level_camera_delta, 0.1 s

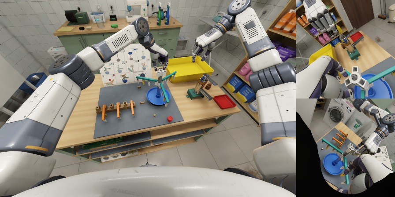R 272 284 499, 0 100 0, -98 0 -20, 22, tips 15 21 124, 15 73 125, 6 44 74, -10 40 66, -21 39 60. L 69 337 495, 3 99 -13, -98 0 -21, 17, tips 16 -24 124, 15 -69 125, 6 -43 74, -10 -41 64, -22 -40 58. Camera 596, 0 78 63, 100 0 0

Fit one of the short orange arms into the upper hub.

R500500500500500500499t500500500i500500500m500500499r500500500l500500500 L495484515500500500501t500501500i500500500m500500501r500500502l500500500
